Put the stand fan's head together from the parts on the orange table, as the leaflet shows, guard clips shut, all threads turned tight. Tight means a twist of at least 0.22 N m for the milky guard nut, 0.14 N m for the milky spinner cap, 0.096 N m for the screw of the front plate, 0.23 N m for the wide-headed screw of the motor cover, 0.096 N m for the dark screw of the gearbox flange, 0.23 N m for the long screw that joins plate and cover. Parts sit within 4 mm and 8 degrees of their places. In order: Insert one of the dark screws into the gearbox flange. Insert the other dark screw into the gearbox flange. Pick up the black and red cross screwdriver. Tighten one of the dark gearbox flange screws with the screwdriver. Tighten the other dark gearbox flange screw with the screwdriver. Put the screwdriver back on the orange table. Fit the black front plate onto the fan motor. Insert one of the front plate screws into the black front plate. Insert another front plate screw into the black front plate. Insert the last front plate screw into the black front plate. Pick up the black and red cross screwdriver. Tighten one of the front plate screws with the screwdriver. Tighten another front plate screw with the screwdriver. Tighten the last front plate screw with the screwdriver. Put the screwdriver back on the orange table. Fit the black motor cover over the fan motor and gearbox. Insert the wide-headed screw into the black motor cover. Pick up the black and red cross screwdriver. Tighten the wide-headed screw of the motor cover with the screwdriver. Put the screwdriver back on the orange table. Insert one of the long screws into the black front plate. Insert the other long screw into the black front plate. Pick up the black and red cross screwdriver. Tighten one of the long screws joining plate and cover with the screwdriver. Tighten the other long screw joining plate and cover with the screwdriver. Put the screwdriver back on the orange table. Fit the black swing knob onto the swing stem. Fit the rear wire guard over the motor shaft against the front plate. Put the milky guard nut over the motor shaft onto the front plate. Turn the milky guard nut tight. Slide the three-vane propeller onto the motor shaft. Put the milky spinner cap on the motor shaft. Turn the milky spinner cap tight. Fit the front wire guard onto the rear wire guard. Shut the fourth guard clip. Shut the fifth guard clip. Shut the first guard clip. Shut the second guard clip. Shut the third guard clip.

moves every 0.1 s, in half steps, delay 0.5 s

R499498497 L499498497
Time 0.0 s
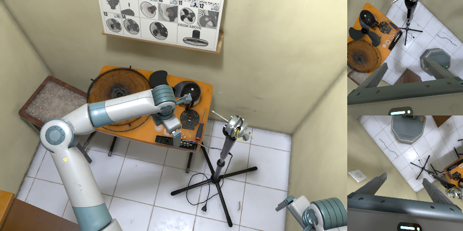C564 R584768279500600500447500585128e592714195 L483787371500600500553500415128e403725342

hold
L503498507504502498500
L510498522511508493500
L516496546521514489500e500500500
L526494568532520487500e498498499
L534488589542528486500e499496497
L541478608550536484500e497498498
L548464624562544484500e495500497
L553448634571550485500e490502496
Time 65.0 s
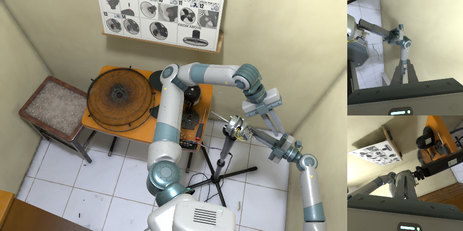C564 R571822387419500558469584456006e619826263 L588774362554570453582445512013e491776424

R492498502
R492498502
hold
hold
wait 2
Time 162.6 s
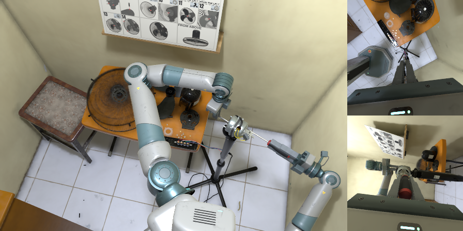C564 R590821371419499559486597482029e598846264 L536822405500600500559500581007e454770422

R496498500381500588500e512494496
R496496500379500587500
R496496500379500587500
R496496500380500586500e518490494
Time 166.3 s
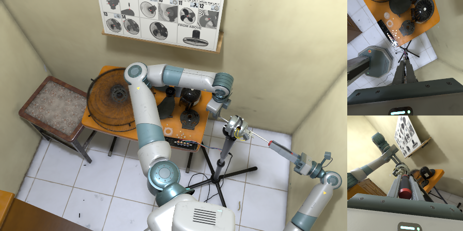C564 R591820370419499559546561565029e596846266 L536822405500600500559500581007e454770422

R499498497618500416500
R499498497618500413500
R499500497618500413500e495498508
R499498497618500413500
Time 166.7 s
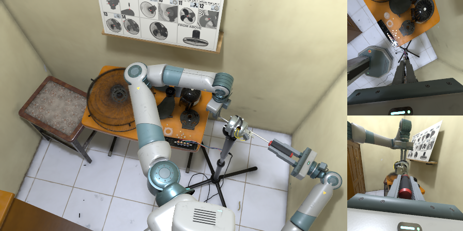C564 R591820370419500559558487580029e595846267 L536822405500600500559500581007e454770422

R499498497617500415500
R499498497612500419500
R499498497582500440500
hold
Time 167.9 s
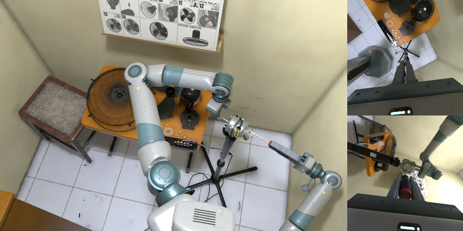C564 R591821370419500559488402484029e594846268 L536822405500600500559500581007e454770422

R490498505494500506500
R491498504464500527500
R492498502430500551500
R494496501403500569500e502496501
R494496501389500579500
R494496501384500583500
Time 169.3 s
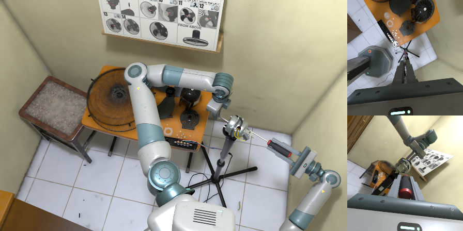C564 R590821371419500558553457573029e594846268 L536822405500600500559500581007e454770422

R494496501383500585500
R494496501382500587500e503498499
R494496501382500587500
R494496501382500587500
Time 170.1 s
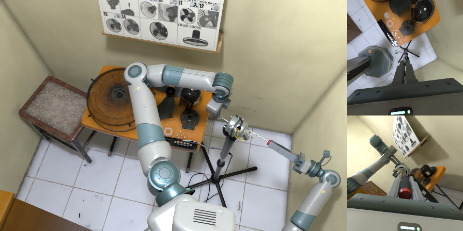C564 R590821371419500558524591535029e596846266 L536822405500600500559500581007e454770422

R494496501380502586500
R494496501382500587500
R494496501383500585500e508496495
R494496501383500585500
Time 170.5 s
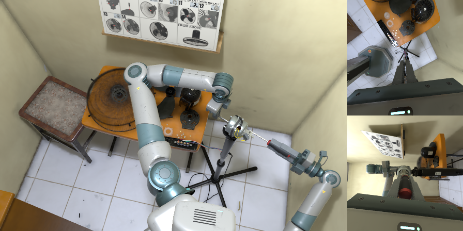C564 R590821371419500558480594472029e598845265 L536822405500600500559500581007e454770422

R494496501382500584500
R494496501380502586500e510496495
R494496501380502586500
R494498501380502586500
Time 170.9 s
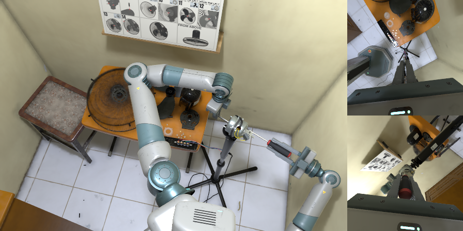C564 R590821371419500559447542426029e599845264 L536822405500600500559500581007e454770422

R494498501388502581500
R494498501418500560500
R494498501453500534500
R494496501479500515500
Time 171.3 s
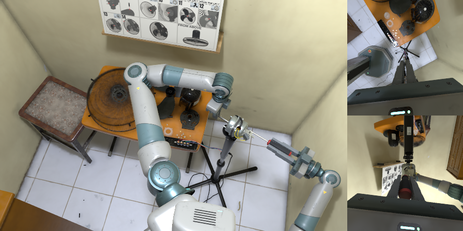C564 R590821371419500559445465424029e601844262 L536822405500600500559500581007e454770422

hold
hold
hold
R500498496
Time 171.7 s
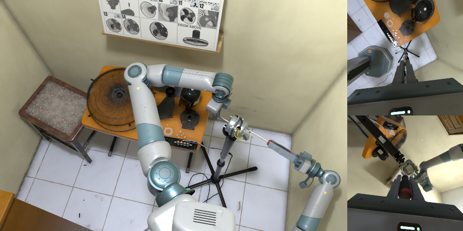C564 R590821371419500558467418453029e604844260 L536822405500600500559500581007e454770422

R505498492506502494500
R507498493535502475500e492502505
R507498493570500449500e488504511
R503496495597500431500e483504515
R502496497611500421500
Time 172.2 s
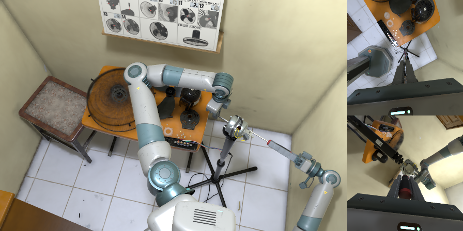C564 R590821371419500558469416457029e604843260 L536822405500600500559500581007e454770422

R499496497616500417500
R499498497617500415500e486502515
R499498497617500415500
R499498497618500416500
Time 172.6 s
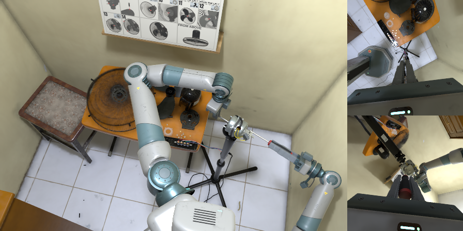C564 R591821371419500559453439436029e602844261 L536822405500600500559500581007e454770422

R499496497618500416500
R499496497620500414500e486500515
R499496497620502414500
R499496497620502414500
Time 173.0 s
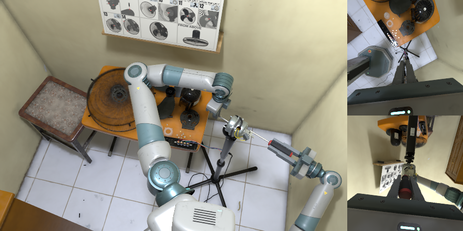C564 R591821371419500559442512420029e600845263 L536822405500600500559500581007e454770422

R499498497617502415500
R499496497617500415500e490498513
R498496496617500415500
R498496496618500416500
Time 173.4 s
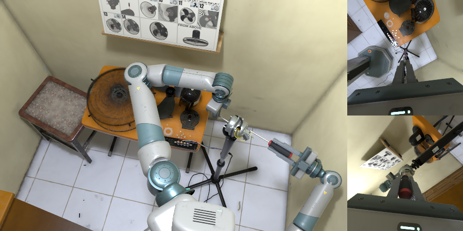C564 R591820371419500559464579451029e598845264 L536822405500600500559500581007e454770422

R499498497618500416500
R499498497620500414500e493498512
R499498497618500413500
R498498496618500413500
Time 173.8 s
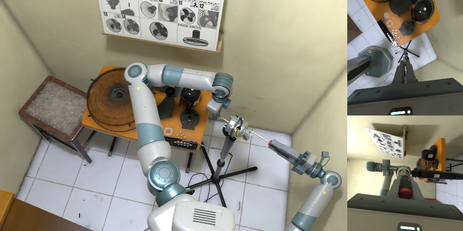C564 R591820371419500559507599511029e597846266 L536822405500600500559500581007e454770422

R498498496617500415500e492498509
R498498496617500415500
R499498497618500416500
R499498497618500416500e495498508
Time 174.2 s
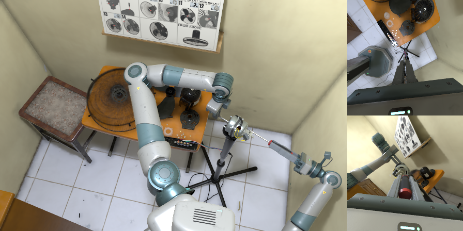C564 R591820371419499559547560565029e595846267 L536822405500600500559500581007e454770422

R500498496618500416500
R499498497618500413500
R499498497618500413500e495496508
R499498497618500413500
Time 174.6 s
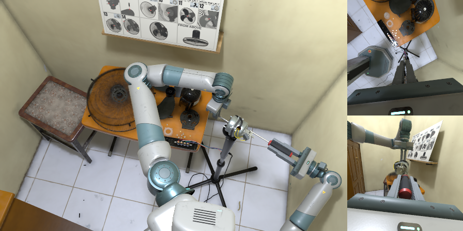C564 R591820371419500559558486580029e594846268 L536822405500600500559500581007e454770422

R499498497617500415500
R499498497612500419500
R499498497582500440500
R499498497548500464500
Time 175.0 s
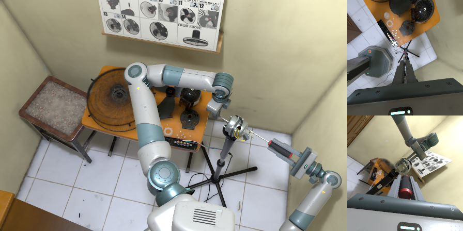C564 R591820371419500559535420548029e594846268 L536822405500600500559500581007e454770422

R499498497521500485500
Re496498507
hold
hold
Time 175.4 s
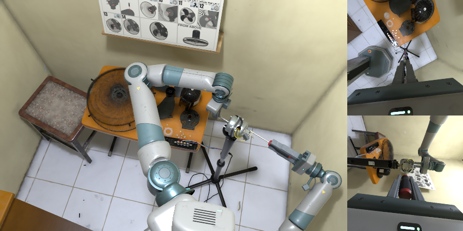C564 R591821371419500559495400493029e593846269 L536822405500600500559500581007e454770422

hold
R497496498
R494496499
R490496501
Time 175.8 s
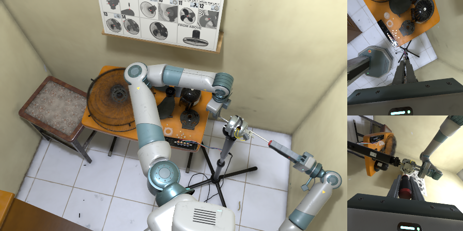C564 R591821371419500559488402484029e593846269 L536822405500600500559500581007e454770422

R489498503495500504500
R492498502465500525500
R494498501430500551500
R494496501402500571500e501498503
R494496499389500579500
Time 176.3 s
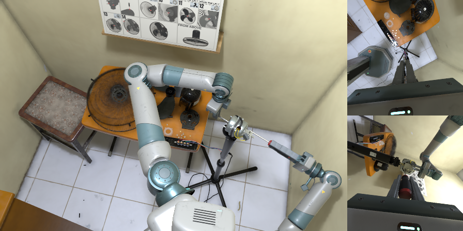C564 R591821371419500559488402484029e592846269 L536822405500600500559500581007e454770422

R494496499384500583500
R494496499383500585500e502496501
R494496501382500587500
R494496501382500587500
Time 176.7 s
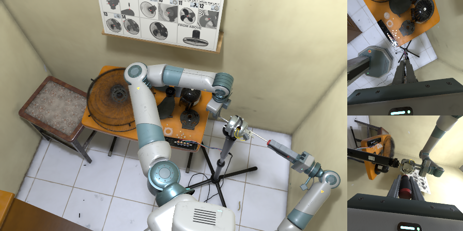C564 R590821371419500559504400505029e592846269 L536822405500600500559500581007e454770422

R494496501382500587500e503496502
R494496501382500587500
R494496501382500587500
R494496501382500587500e503498502
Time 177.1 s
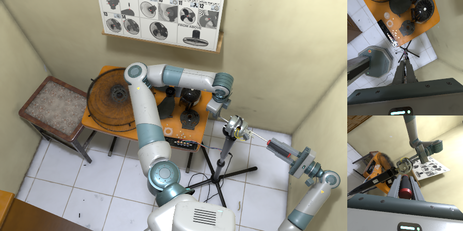C564 R590821371419500559543432559029e593846268 L536822405500600500559500581007e454770422

R494496501382500587500
R494496501382500587500
R494496501382500587500e503498499
R494496501382500587500
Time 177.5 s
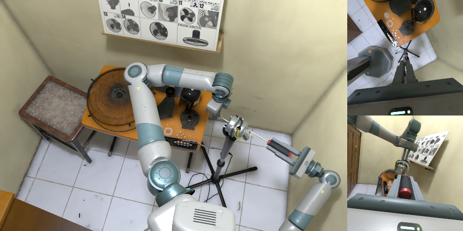C564 R590820371419500559559504581029e594846268 L536822405500600500559500581007e454769422

R494496501382500587500
R494496501382500587500e503498499
R494496501382500587500
R494496501383500585500
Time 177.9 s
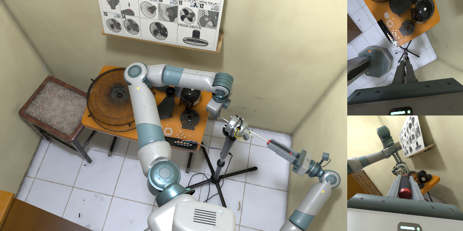C564 R590821371419500559539574555029e595846267 L536822405500600500559500581007e454770422

R494496501383500585500e505498496
R494496501383502585500
R494496501382502587500
R494496501380500586500e507498497
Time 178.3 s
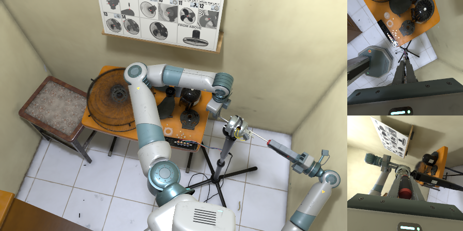C564 R590821371419500559497600496029e596846266 L536822405500600500559500581007e454770422

R494496501380500586500
R494496501380500586500
R493498500382500587500
R493498500382500587500e509496494
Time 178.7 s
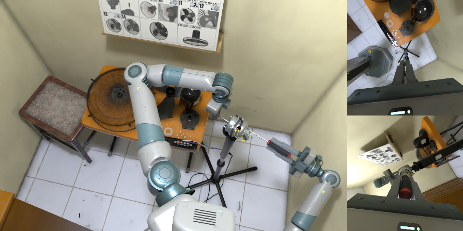C564 R590821371419500559456567440029e597846265 L536822405500600500559500581007e454770422

R493498500383500585500
R493496500388500581500e508494498
R493496500416500559500
R494496501450500535500
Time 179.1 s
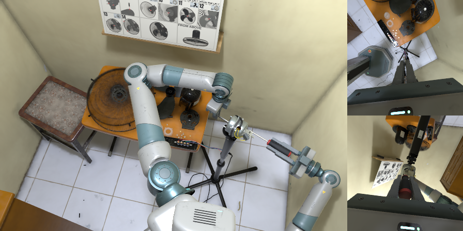C564 R590821371419500559441494419029e599845263 L536822405500600500559500581007e454770422

hold
hold
hold
hold
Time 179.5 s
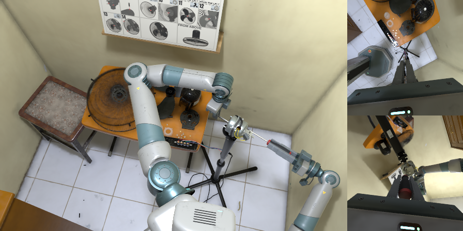C564 R590821371419500559460427445029e601845262 L536822405500600500559500581007e454770422

R500498496
R505498492507500497500
R505498492536500476500
R507498493571500450500
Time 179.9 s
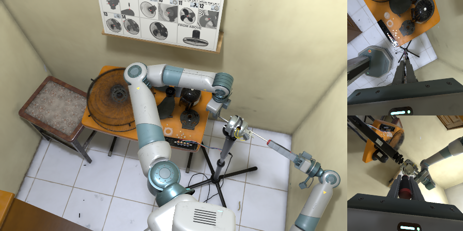C564 R590821371419500559468416456029e602844262 L536822405500600500559500581007e454770422

R503498495598500429500e488502511
R502498497611502421500
R499498497616502417500
R499496497617502415500e486500515
R499496497618500413500
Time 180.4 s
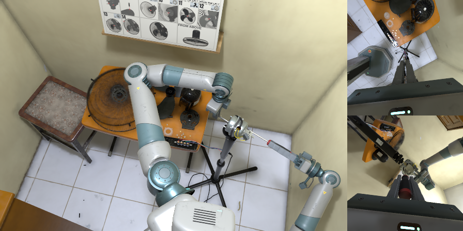C564 R590821371419500559463422449029e601845262 L536822405500600500559500581007e454770422

R499496497618500413500
R499498497617500415500e490500513
R499496497618500416500
R499496497618500416500
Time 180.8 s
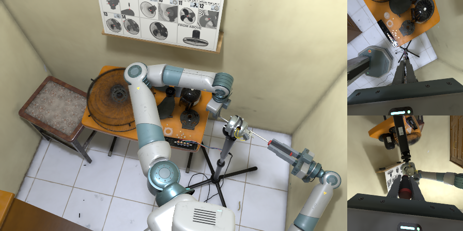C564 R591821371419499559442483420029e599845263 L536822405500600500559500581007e454770422

R499496497620500414500e490500513
R499496497620502414500
R499496497620502414500
R499496497617500415500e491498511
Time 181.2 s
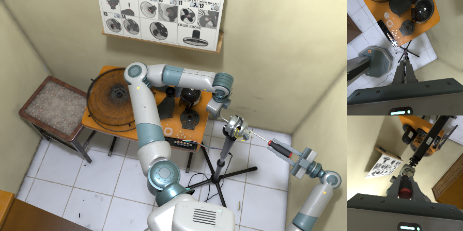C564 R591821371419500559452558434029e597846265 L536822405500600500559500581007e454770422

R499498497617500415500
R498498496617500415500
R498498496618500416500
R498498496620500414500e492498509
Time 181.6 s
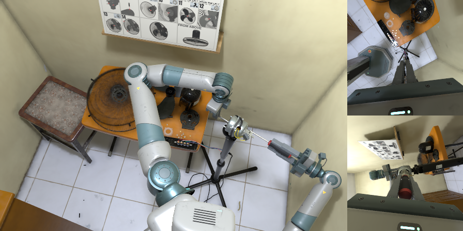C564 R591820371419499559491599488029e596846266 L536822405500600500559500581007e454770422

R498498496620500414500
R499498497618500413500
R500498496617500415500e495498508
R500498496617500415500
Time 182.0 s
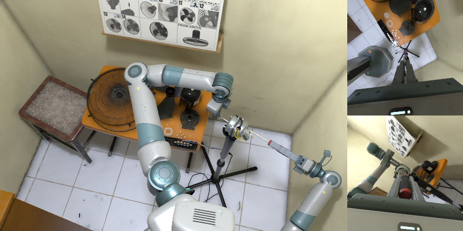C564 R591820371419500559534581548029e595846267 L536822405500600500559500581007e454770422

R498498496618500416500
R498498496620500414500
R499498497620500414500e495496508
R499498497618500413500
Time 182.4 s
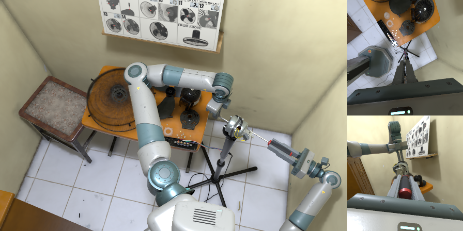C564 R591820371419500559558514580029e594846268 L536822405500600500559500581007e454770422

R499498497618500413500
R499498497618500413500e496498507
R499498497612500419500
R499498497582500440500
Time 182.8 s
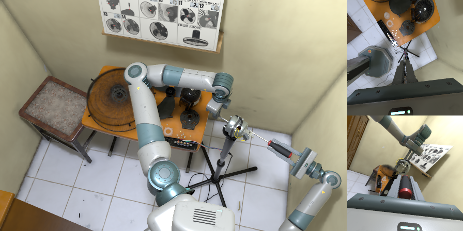C564 R591820370419500559547440565029e593846268 L536822405500600500559500581007e454770422

R499498497547500466500
R499498497521500485500
hold
hold
